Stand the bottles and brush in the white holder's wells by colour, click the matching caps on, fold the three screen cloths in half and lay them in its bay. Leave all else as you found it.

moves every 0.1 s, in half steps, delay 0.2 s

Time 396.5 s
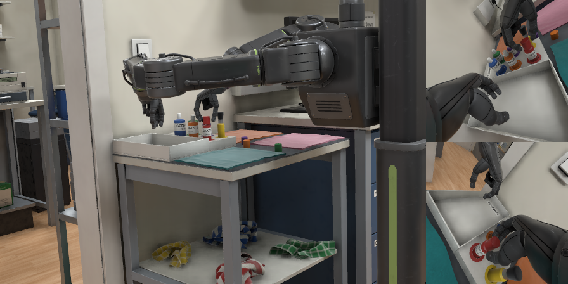C509 R495546682498600501408497539034t512516605i520564606m505562605r491535550l482534545e582482707 L456547667500600500481500402035t513485604i520437605m505437605r492466555l482467550e475508575

Rr500499504l500500501
Rl501500501
Rl501500501
hold
Rl500500501
Rl500500501
Rl500500501
Rl500500501
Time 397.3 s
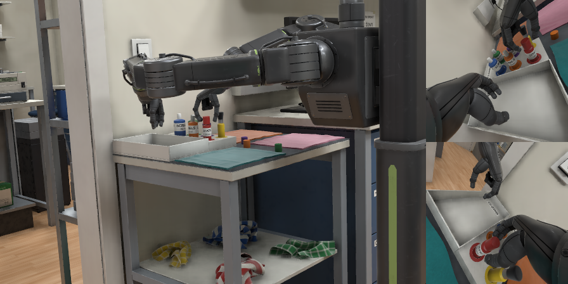C509 R495546682498600501408497539037t512514605i520564605m506564605r491533555l482533549e582482707 L456547667500600500481500402035t513485604i520437605m505437605r492466555l482467550e475508575

R502496500
R502488500
R504476499
R504460499
R509446502
R520440510
R535446522
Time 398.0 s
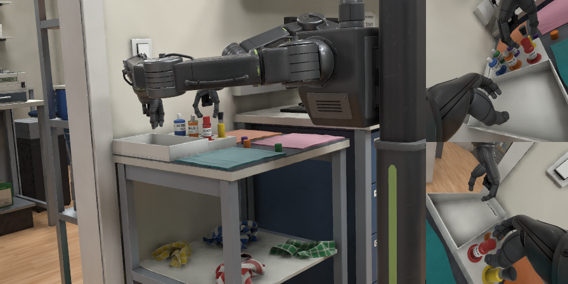C509 R495540682498600501408497539037t512514605i520564605m506564605r491533555l482533549e584479707 L456547667500600500481500402035t513485604i520437605m505437605r492466555l482467550e475508575

R553464535
R567482544500500498500
R574494549
R577498551
R575500551500500498500
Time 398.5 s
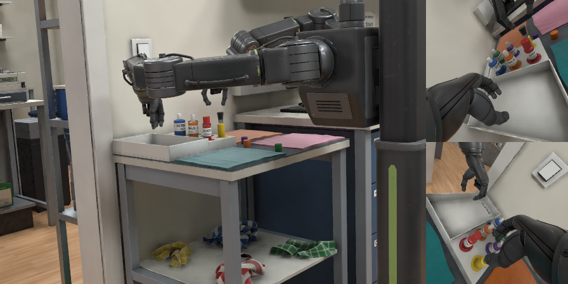C509 R505533689498600501408498539037t512514605i520564605m506564605r491533555l482533549e595476712 L456547667500600500481500402035t513485604i520437605m505437605r492466555l482467550e475508575

R575502551e578506524
R575506551499500496500
R570520546
R553542535
R535564522
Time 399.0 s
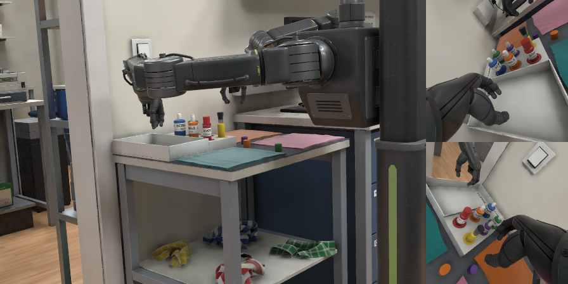C509 R520534699499600501408499539037t512514605i520564605m506564605r491533555l482533549e612478717 L456547667500600500481500402035t513485604i520437605m505437605r492466555l482467550e475508575

R518578511
R507586503
R502588498
R502584498e479538506
R502576498
